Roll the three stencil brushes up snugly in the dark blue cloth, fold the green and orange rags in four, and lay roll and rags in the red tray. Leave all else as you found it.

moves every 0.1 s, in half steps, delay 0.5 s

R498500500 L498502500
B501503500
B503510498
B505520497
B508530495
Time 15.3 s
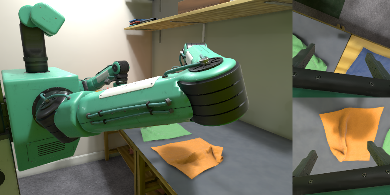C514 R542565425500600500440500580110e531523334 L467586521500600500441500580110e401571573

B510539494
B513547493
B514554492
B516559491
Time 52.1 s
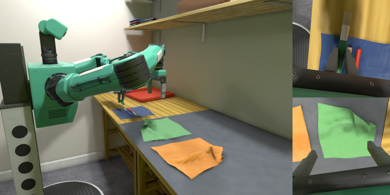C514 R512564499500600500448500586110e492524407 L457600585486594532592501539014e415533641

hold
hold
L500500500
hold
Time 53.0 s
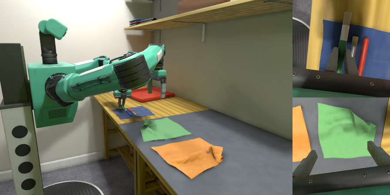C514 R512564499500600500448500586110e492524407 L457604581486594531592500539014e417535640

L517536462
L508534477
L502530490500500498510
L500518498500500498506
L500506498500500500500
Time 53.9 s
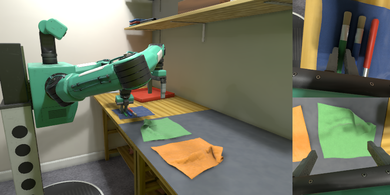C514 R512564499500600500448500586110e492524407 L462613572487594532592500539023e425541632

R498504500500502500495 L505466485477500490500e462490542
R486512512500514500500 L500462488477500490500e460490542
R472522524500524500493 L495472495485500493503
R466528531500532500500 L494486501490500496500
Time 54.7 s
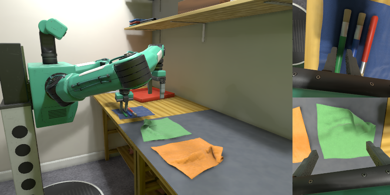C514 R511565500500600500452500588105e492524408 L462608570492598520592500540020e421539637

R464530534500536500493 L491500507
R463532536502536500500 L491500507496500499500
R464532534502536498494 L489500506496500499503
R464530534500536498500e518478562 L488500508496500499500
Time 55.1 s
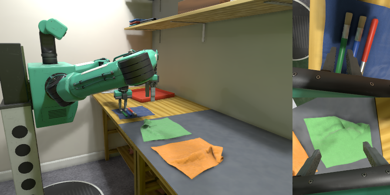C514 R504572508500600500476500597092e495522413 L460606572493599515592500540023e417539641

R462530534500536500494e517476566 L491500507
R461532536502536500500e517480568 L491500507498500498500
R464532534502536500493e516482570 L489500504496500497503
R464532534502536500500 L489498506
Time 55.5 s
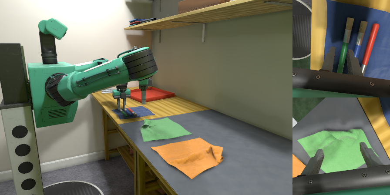C514 R494579517500600500507500600073e499519423 L458606574495599511592500540029e413540645

R463530536500536500494 L490498509496500499500
R463530536500536500500 L491500507496500497500
R461532536502538500493 L489500506496500497503
R462532534502538500500e507486578 L491498507
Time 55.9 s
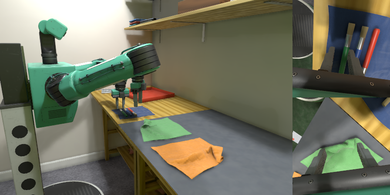C514 R486586525500600500534500594060e502516434 L456605576496600509592500540032e409540648

R464530534502536500494e505488580 L491500505496500499500
R464530534500536500500e502488585 L489500506
R461532536500536500496 L486500508496500499500
R459530540502536500500 L484498511496500497500
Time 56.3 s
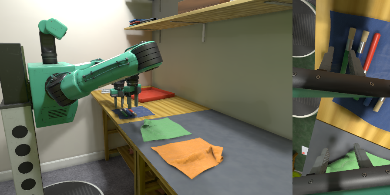C514 R478592533500600500558500581047e504514446 L454605578498600506592500539035e405541651

R456528541502534500500 L477500516496500497503
R459522538502528500500 L474502520496500499500
R466516531500520500500 L474502520496500499500
R481510515500510500500 L484500509
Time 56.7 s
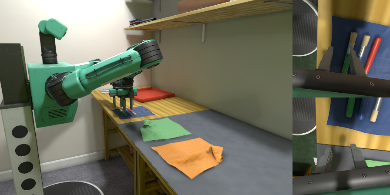C514 R470599541500600499578500562037e504512461 L451605580498600504592500539035e401541653

R493504503
hold
hold
hold
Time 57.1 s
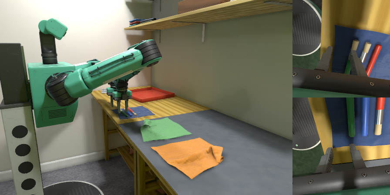C514 R461604550500600500591500542037e503512475 L447605584500600500592500540038e393543658

hold
R501502496
hold
hold
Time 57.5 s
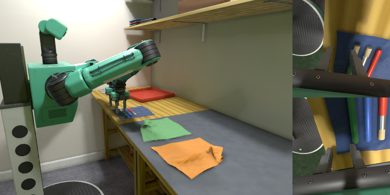C514 R460605551500600500592500540037e503513476 L445604585500600500592500539038e392543658

hold
R499518496502500498500 L500520498500500498500
R497536495e499510532 L502536498
R499540496500500498500 L502540498502500498500
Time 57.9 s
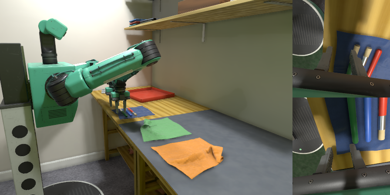C514 R460605551500600500592500540037e503513476 L445604585500600500592500540038e392543658

R498534498 L502534498
R498530498500500498500 L500530498
R498526498 L500524498e485510507
R500516498 L500514498
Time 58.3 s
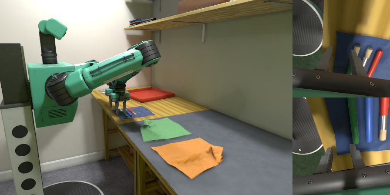C514 R459608551500600500592499540037e504514477 L445608585501600500592499540038e392545659

hold
hold
R500510498
R500508498500500500493 L500508498500500500491
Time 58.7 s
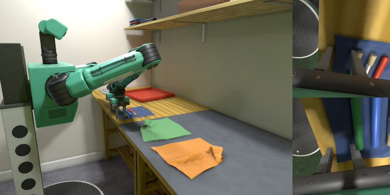C514 R459614551502600500592498540037e504516480 L446614585501600501592499539038e393548658

R502508498 L502508498
R504508499500500500492 L504508501500500502490
R508508499 L506508501500500502490
R508508499500500500492 L506508501500500502494
R510508500 L508508501
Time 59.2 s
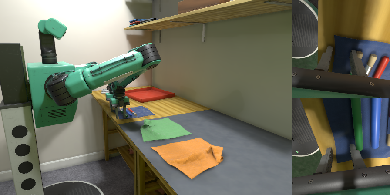C514 R459614551501600500592498540036e504516480 L446614585502600501592498540037e393547658

R510508500500500502493 L508508501500498500493
R514508502500500502493 L513508504500498500493
R514508502500500500495 L513508504500500502495
L510508504
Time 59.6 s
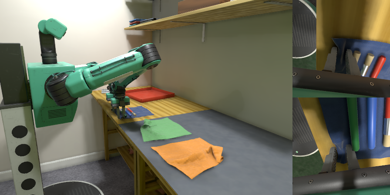C514 R460614551502600501592498540021e504516480 L447614586502600501592498539020e393547658

hold
R503508496
hold
hold
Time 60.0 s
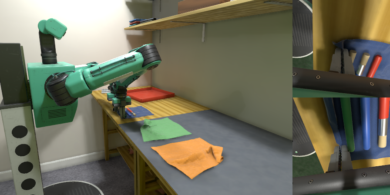C514 R462614553501600501592498540002e505517479 L449614587502600501592498540004e394548658

hold
R505486497497500506500 L502486500499500504500
R508466499494502511500 L508466501496500511500
R521460506493502517500 L521458506493500517500
R535468510490500523500 L534466512490500521500
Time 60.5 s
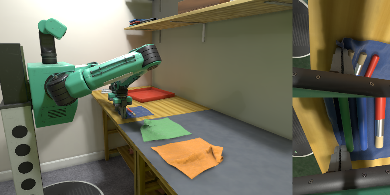C514 R463614553502600501592498540002e505517479 L450614587501600500592498540002e394548658

R544478514490500525500 L544478516490500523500
R548488516490500523500 L548488518492500525500
R544498514492500521500e503526527 L544496518492500521500e520504487
R538508513493500519500 L538504515493500517500
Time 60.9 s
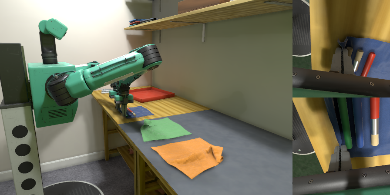C514 R465608554494600498592506539002e505517475 L452609588494600497592506539002e395545657

R535512510493500515500 L534510514493500515500
R533514510494500513500 L532514514493500515500
R529516509494500513500 L530514513496500513500
R527514509494500511511 L527512511498500512511
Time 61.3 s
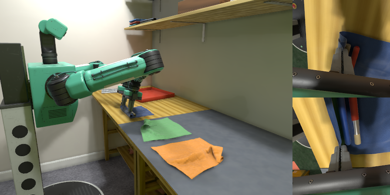C514 R475604558477597490589525538002e507523474 L462605592477597490589525538002e402545653

R522508504497500508500 L521506508499500508500
R518500503 L517500507
R527498509 L527498509
R538500515 L538500513e514498488
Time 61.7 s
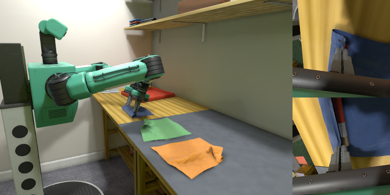C514 R482607561465593486585537537002e508530478 L469607595466593485585537536002e409548649

R529504509 L529502509
L510502502
hold
hold
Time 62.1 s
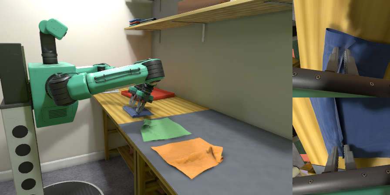C514 R488607563462591484584541536013e509533480 L474608598462591484584541536013e412549646

L500500498
R502498498500500498500 L502498498500500498500
R508480501504500489500 L508480501504500489500
R515464505510500477509 L515464505510500477509
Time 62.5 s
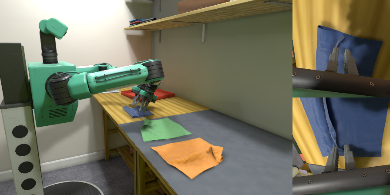C514 R491607565462591484584541536013e508533482 L478608599462591484584541536013e414549644

R525468508513498472500 L525468506513500472500
R536486512513498470517 L535486510513500470514
R548504518512500468500 L544504516514500468500
R551514521512500468503 L547514520513500470500e482494513
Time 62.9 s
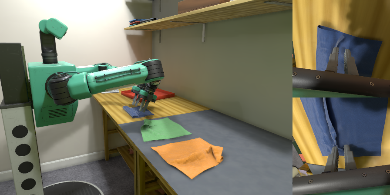C514 R492606565465593485585538536013e508531481 L479606600466593485585537537013e414547645

R548512518510500475500e490488525 L544512518510500477500
R542506513507500485500 L540506513507500485500
R527502509503500492500 L525502506504500490500
L508502501501500496503
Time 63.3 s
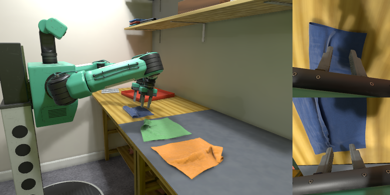C514 R500602569487599494591514539035e507524480 L486602603488599495591514539036e411543647

hold
hold
hold
L498502498
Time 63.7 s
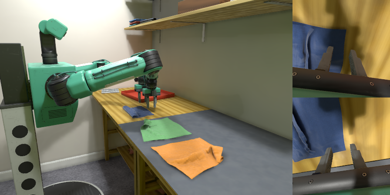C514 R509603573500600499592500540038e506523481 L494604606500600500592500540036e412542646

hold
hold
hold
R491518492 L493518493500500502500
R484534489500500502500 L487534492
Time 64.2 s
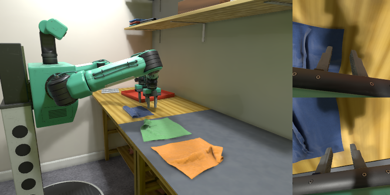C514 R509603573500600500592500540038e506523481 L494604606500600500592500540039e412542646

R484540489 L489540492500500502500
R489536494500500502500 L493536495
R495532495 L495532495502500502500
R497526495502500500492 L496526497502500502491
R497516495 L497516495500500500500
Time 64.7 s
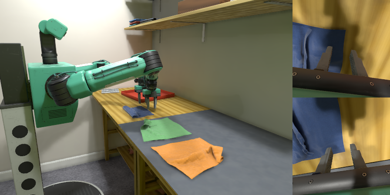C514 R507607572500600499592501540038e506524481 L493608605500600499592501540039e411544647

R497508495500500500491 L495506495500500500484
R493508495 L493504495500500500500
R493508495500500500492 L493504495500500500491
R489508494 L491506494
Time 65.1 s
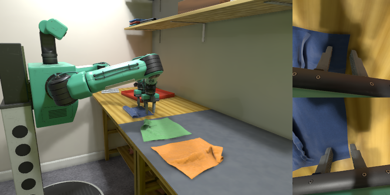C514 R506613571499600499592502540037e507527482 L492614605498600500592502540039e411547647

R491508492500500500493 L491506494500500500494
R487508492500500500493 L487506494500500500494
R487508492 L487506494500500500495
R489508492 L489506494
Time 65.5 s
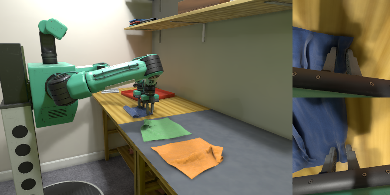C514 R504614571498600500592502540013e507528481 L490615604498600499592502540013e411548647

hold
hold
hold
R491488492 L493486495
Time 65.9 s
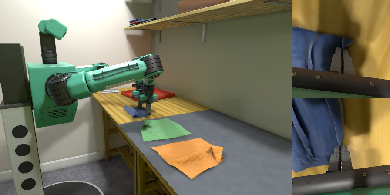C514 R502614570499600500592501540003e507527481 L489615604499600499592501540002e410548648

R484464489501500496500 L485464491502500498500e479480515
R470442487504500490495 L472442485504498490500e466464523
R453434480506500487500e482442497 L455436478506500487500
R440444473509500481500e478434496 L440448473509500481500
R434462470510500475500 L432464468510500475500
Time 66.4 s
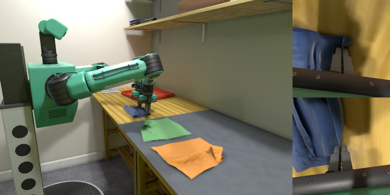C514 R501613569499600500592501540002e507527480 L488614603499600499592501539002e409548649

R432488470511500471500 L432488468511500471500
R436508473513500470500 L438508471513500472500
R446528474513500470500 L445530476513500472500
R457540478511500473500 L455542478513500474500
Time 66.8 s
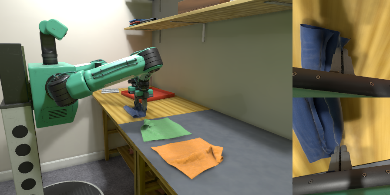C514 R495603567505600502592495540002e505518476 L482604601505600502592495540002e404541651

R470542487507500483500 L470542485507500483500
R481538491504500490514e491510553 L482536489503500492514
R491524492e491506539 L491522492
R497506495 L497506495
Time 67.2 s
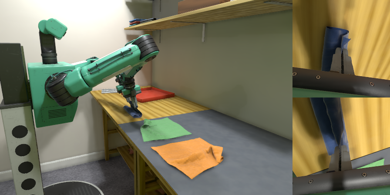C514 R479600560528595513587469538002e500505477 L466601594528595512587469538002e393539658

hold
L500500498
hold
hold
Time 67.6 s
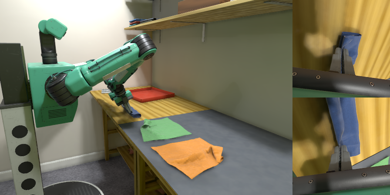C514 R474608557539591517583458536016e498506484 L460609591539591517583458536017e393543658

hold
hold
hold
hold
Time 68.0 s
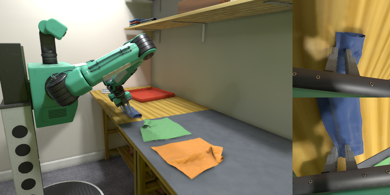C514 R473608557539591517583458536016e498506484 L460609591538591517583458536016e393543658

hold
L499502496
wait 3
R493482493496500511500 L493482495496500510500
R486464489490500523495 L485462491492500521495
R491464492489502529500 L491462492489500529500
R502476498489500531495 L503474496486500532496
R515490505486500532500 L515488505486500532500
R523498506486500532495 L521496508487500530495
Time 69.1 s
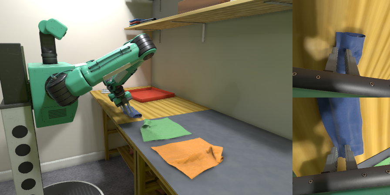C514 R473607557538591516583459537016e498505483 L460609591537591516584459537016e393542658

R523502506489500527500 L523500508490500525500
R519500505493500517500 L521498506493500517500e500502502
R512500502497500508500 L510500502496500510500
L502500498
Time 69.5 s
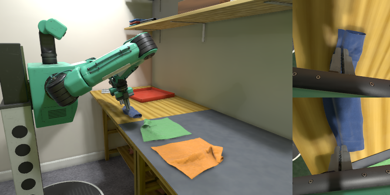C514 R473600557518598508590481539002e501508475 L459601591517598508590481539004e394539657

hold
hold
R497512495 L498510498
R495522495e497504528 L496520497
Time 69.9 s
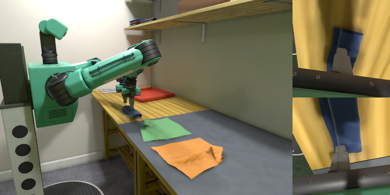C514 R477600559501600501592499540000e504513473 L463601593501600501592499540000e398539655

R496524497e497504528 L494524497
R496522497 L496524497
R497532495 L498534498
R502542498 L502540498
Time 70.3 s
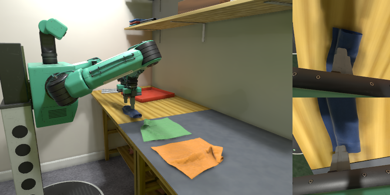C514 R477601559500600500592500540000e504513474 L464602593500600500592500540000e398539655

R521530506 L519528505
R540510513 L538510513
R555504520 L555504522e504504499
R567504526 L567504526e511504494
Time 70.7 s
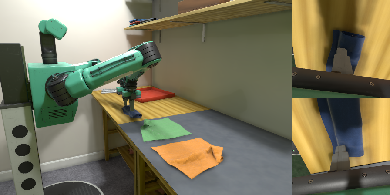C514 R476605559500600500592500540000e504514475 L463606593500600500592500540000e398541655

R571504526 L570502528e516508491
R561500523 L561502525e514504490
R521480506500500500500 L521482508500500498500
R476460488e489470506 L478460488
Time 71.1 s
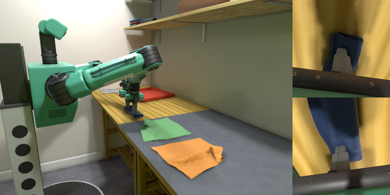C514 R482610561500600500592500540000e505518476 L469611595500600500592500540000e400544654

R449468477 L449470475500500498500
R446500474 L446500474
R469530482 L468528484
R495538495 L495538495
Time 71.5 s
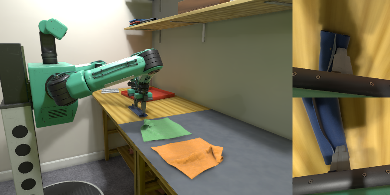C514 R495609567500600500592500540000e506522478 L482610601499600500592500540000e406543651

R519528505 L519526505
R538510513 L538508515
R554502519 L553504521
R565502525 L567500526
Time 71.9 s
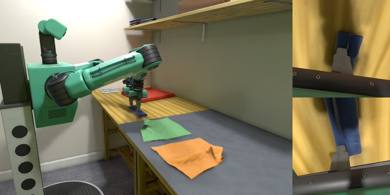C514 R485607562500600500592500540000e505518476 L472608597501600500592499540000e401542653

R571504526e498516538 L570502528e523504484
R563498523 L561498525e519498485
R519478505 L521478508
R476460488 L476460488
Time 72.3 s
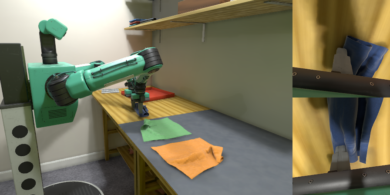C514 R493610566500600500592500540000e506521478 L480611600500600500592500540000e405545651

R451470477 L449470475
R445500476 L446500472
R468528484 L468528484
R495538495e502512527 L494538497
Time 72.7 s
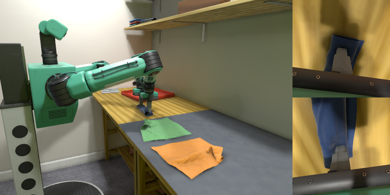C514 R504609570500600500592501540000e506524480 L491610605499600500592501540000e410544647

R519528505e501512531 L519528505
R536510512 L538508513
R554502519 L555500520
R565500525 L567500526
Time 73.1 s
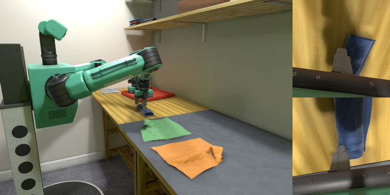C514 R495607566500600500592500540000e506521477 L481607601501600500592499540000e405543651

R571504526 L570502528
R563500523 L563498525e526504478
R527480509 L527480511e505490495
R491454494 L491454494e486478512
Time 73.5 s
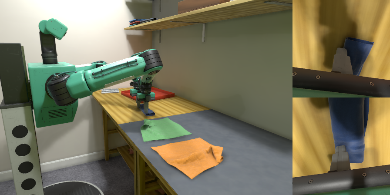C514 R502610570500600500592500540000e506523480 L489611604500600500592500540000e409545648

R472434485 L470436485e472472522
R470436485 L468436484e470470521
R482464489 L482462489
R495490495 L495488495
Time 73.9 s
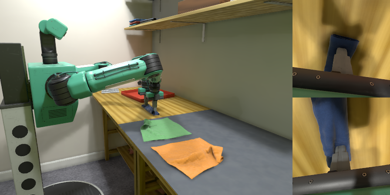C514 R514609575500600500592501540000e506527484 L501610609499600500592501540000e415546643

hold
hold
hold
B499496500
